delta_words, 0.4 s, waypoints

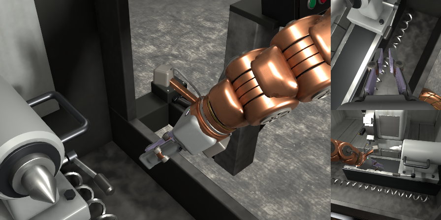R -24 462 442, -65 74 17, 37 12 92, 13. Camera 1520, -1 64 77, 100 1 0

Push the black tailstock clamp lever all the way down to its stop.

R right 34 up 18 near 8 tipright 1 open 53
